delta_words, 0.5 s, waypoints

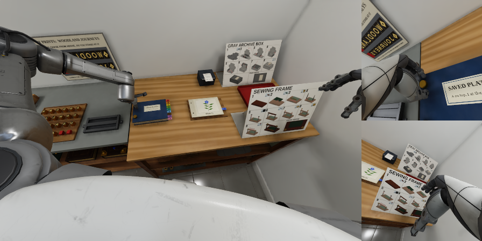R 528 312 283, 0 100 0, 16 0 99, 104, tips 9 -10 133, 25 112 135, 7 113 135, -11 113 131. L -305 628 527, -1 100 0, 46 1 -89, 33, tips 15 -26 134, 26 -75 135, 7 -75 135, -11 -43 71. Base. Head 9 57. Camera 1565, 0 84 54, 100 0 0

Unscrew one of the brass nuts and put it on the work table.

R right 0 L left 1 down 2 near 1 cw 11 tipright 1t500500500i500500499m500500500r500500500 B500500500
